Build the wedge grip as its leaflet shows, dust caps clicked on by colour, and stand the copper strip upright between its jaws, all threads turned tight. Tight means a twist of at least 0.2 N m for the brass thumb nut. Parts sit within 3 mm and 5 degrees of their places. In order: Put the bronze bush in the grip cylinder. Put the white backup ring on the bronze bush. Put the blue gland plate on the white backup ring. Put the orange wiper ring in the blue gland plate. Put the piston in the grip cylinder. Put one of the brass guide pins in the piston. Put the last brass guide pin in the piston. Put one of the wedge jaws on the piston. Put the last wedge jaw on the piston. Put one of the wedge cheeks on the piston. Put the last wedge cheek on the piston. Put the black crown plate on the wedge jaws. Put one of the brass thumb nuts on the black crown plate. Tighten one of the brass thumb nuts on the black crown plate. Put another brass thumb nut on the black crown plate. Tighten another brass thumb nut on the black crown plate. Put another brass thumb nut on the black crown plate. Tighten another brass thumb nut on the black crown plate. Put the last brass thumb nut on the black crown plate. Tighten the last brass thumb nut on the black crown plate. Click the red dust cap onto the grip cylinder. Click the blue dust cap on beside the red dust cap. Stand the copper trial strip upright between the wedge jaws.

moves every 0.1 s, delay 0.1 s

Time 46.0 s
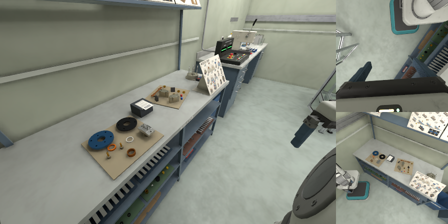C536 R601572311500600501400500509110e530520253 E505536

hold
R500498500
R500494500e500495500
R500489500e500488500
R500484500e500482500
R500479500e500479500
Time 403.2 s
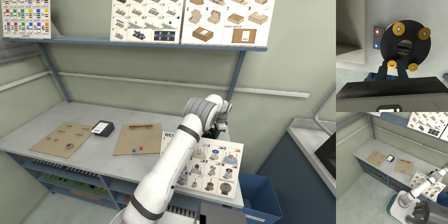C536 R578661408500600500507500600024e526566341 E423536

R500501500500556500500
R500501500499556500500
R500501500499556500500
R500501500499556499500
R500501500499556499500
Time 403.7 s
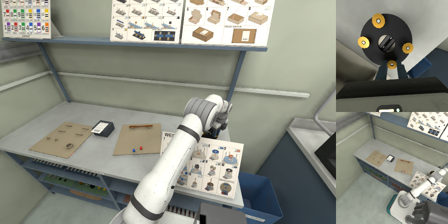C536 R578661408500600500589500546024e526566341 E423536

R500501500500554500500
R500501500500544500500
R500501500500531500510
R500501500500515500508
R500501500500503500500
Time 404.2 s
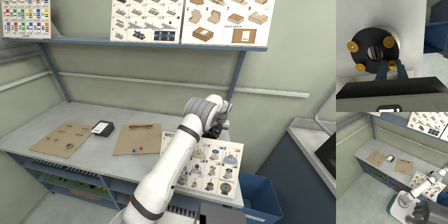C536 R578661408500600500596500471028e526566341 E423536

R500499501500490500500
R499499500500478500500
R499500500500464500500
R500500500500453500500
R500500500500447500500
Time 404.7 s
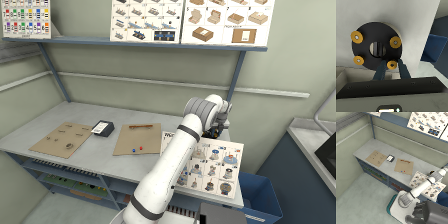C536 R578661408500600500600500509032e526566341 E423536

R500500500500445500500
R500499500500445500500
R500499500500446500500
R500500500500446501500
R500500500500446501500
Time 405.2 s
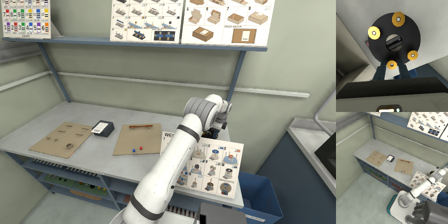C536 R578661408500600500548500588032e526566341 E423536

R500500500500446500500
R499500500500446500500
R499500500500445500500
R500500500500445500500
R500499500500446500500
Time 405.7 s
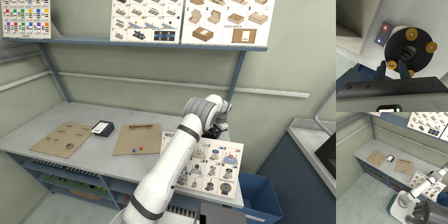C536 R578661408500600500444500583032e526566341 E423536

R500499500500446501500
R500500500500446501500
R500501500500446500500
R500500500500446500500
R499499500500446500500
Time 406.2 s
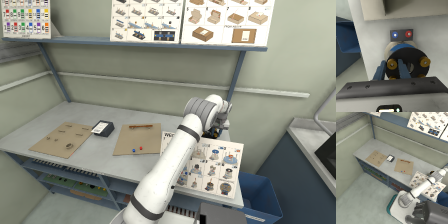C536 R578661408500600500400500500032e526566341 E423536

R500500500500446500500
R500500500500445500500
R500500500500445500500
R500500500500446500500
R500500500500446500500
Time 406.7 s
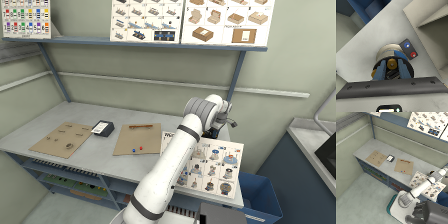C536 R578661408500600500437500422032e526566341 E423536

R499500500500446500500
R499499500500446500500
R500499500500448501500
R500500500500458501500
R500500500500471500483
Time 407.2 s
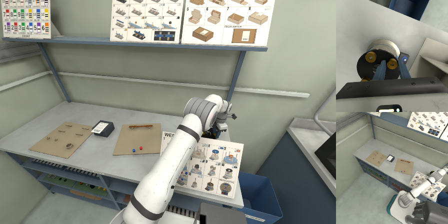C536 R578661408500600500527500404032e526566341 E423536

R500500500500484500500
R500499500500493500500
R500500500
hold
hold
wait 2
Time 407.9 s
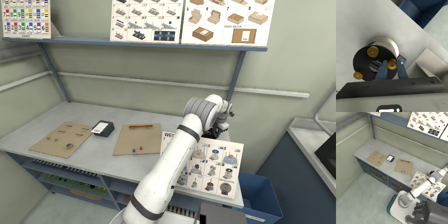C536 R578661408500600500547500411024e526566341 E423536

R500500500500511500500
R500500500500522500500
R500500500500536499500
R500500500500548499500
R500500500500553499500
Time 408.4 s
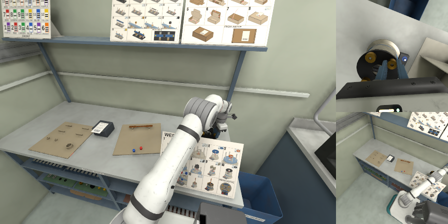C536 R578661408500600500509500400024e526566341 E423536

R500500500500554499500
R500500500500554499500
R500500500500555499500
R500500500500555500500
R500500500500554500500
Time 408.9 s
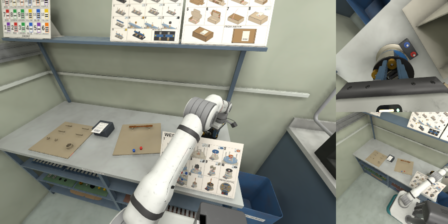C536 R578661408500600500416500445024e526566341 E423536

R500500500500554499500
R500500500499555499500
R500500500499555499500
R500500500500554499500
R500500500500554499500
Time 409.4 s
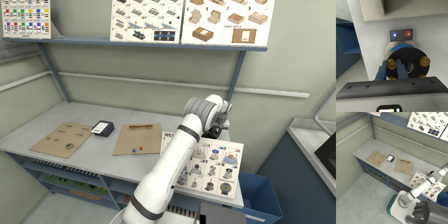C536 R578661408500600500408500540024e526566341 E423536

R500500500500555499500
R500500500500555499500
R500500500500554500500
R500500500499554500500
R500500500499554500500
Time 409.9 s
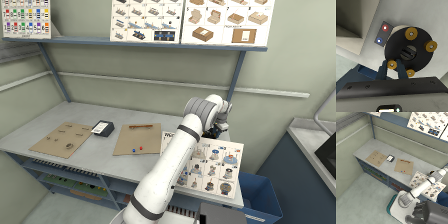C536 R578661408500600500482500598024e526566341 E423536

R500499500499555499500
R500499500499555499500
R500499500500554500500
R500499500500554500500
R500499500500555500500
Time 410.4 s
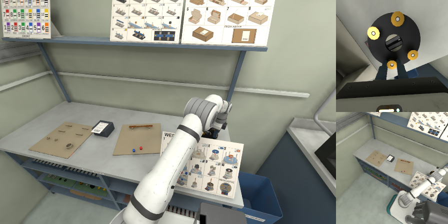C536 R578661408500600500572500569024e526566341 E423536

R500499500500555499500
R500499500500554499500
R500499500500552499500
R500499500500543499500
R500499500500530499510
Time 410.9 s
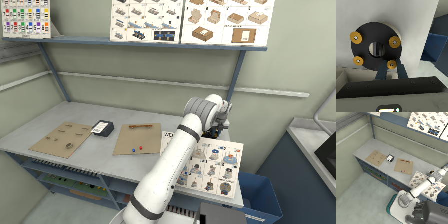C536 R578661408500600500599500484024e526566341 E423536

R500499500499515500508
R500499500499503500500
R500499500500490499500
R499500500500478499500
R499500500500464500500
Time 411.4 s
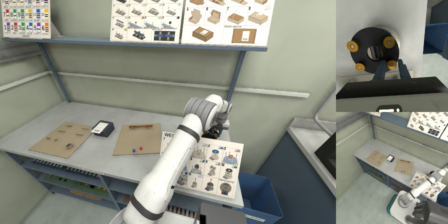C536 R578661408500600500598500480032e526566341 E423536

R500500500500453501500
R500500500500447501500
R500500500500446500500
R500500500500446500500
R500500500500446500500
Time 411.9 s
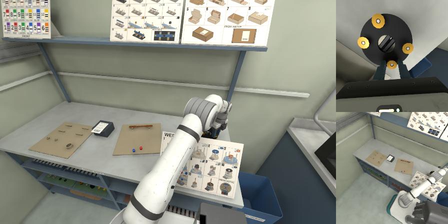C536 R578661408500600500578500563032e526566341 E423536

R500500500500445501500
R499500500500445501500
R500500500500446500500
R500500500500446500500
R500499500500446500500
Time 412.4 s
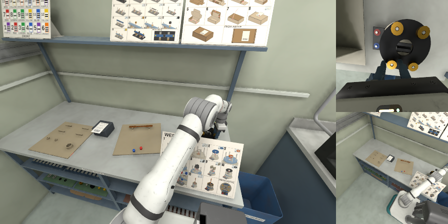C536 R578661408500600500491500600032e526566341 E423536

R500500500500446501500
R500500500500446501500
R500500500500445500500
R499499500500445500500
R499499500500446500500
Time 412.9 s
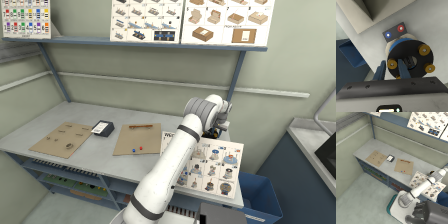C536 R578661408500600500407500538032e526566341 E423536

R500500500500446500500
R500500500500446500500
R500500500500446500500
R500500500500446501500
R500500500500445501500
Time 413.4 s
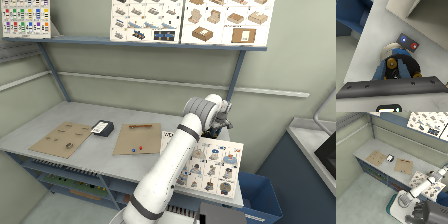C536 R578661408500600500417500444032e526566341 E423536

R500500500500445500500
R499500500500446500500
R499499500500446500500
R500500500500446500500
R500500500500448500500
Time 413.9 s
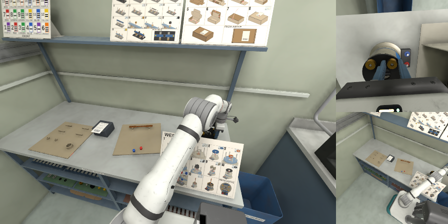C536 R578661408500600500491500400032e526566341 E423536

R500500500500458500500
R500500500500471500483
R500500500500484500500
hold
hold
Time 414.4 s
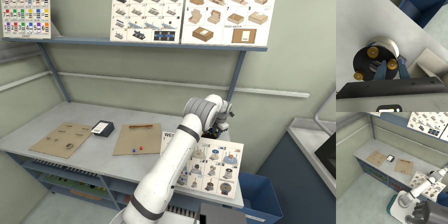C536 R578661408500600500546500411024e526566341 E423536

hold
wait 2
R500499500500510500500
R500499500500522500500
R500499500500536500500
R500499500500547500500
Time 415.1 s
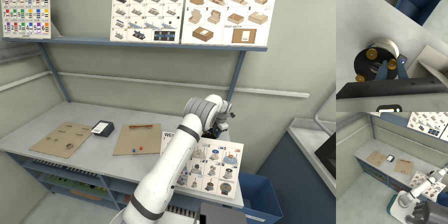C536 R578661408500600500532500405024e526566341 E423536

R500499500500553500500
R500499500500554500500
R500499500500555499500
R500499500500555499500
R500499500500554499500
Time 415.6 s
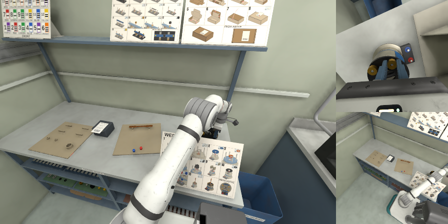C536 R578661408500600500444500417024e526567341 E423536

R500499500500554499500
R500499500500555499500
R500499500500555499500
R500499500500554499500
R500499500500554499500
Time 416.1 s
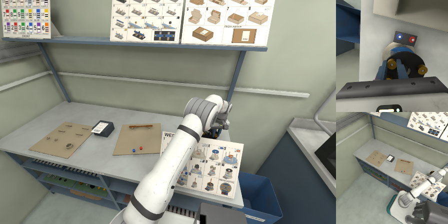C536 R578661408500600500400499502024e526566341 E423536

R500499500499554499500
R500499500499555499500
R500499500499555499500
R500499500500554499500
R500499500500554499500
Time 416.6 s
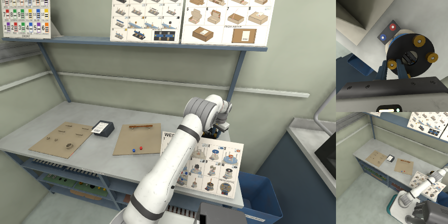C536 R578662408500600500455500589024e526566341 E423536

R500499500500555499500
R500499500500555500500
R500499500500554500500
R500499500499554500500
R500499500499555500500
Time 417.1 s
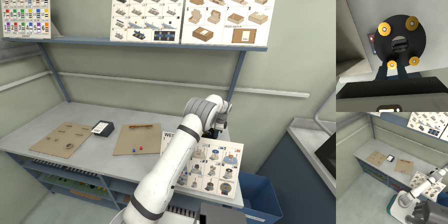C536 R578662408500600500540500591024e526566341 E423536

R500499500499555499500
R500499500500554499500
R500499500500554499500
R500498500500552500500
R500498500500543500500
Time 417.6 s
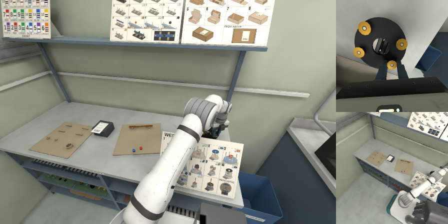C536 R578662408500600500599500517024e526566341 E423536

R500498500500530499510
R500498500500515499508
R500498500500503500500
R499499500500490500500
R499501500500479500500
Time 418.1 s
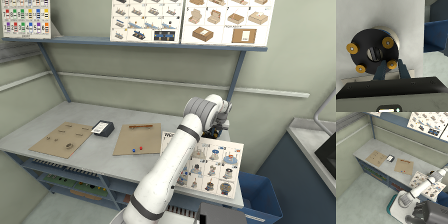C536 R578661408500600500596500473032e526566341 E423536

R500501500500464500500
R500500500500452500500
R500500499500447500500
R499500500500446500500
R500500500500446500500
